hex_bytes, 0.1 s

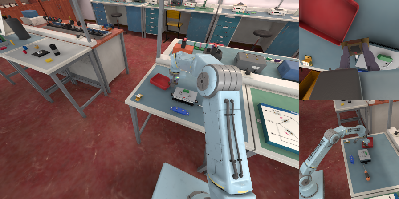R 153 514 630, -2 97 24, 100 1 3, 28. Camera 599, 0 75 67, 100 0 0

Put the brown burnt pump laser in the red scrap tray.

8C176983F8477E56ECB02
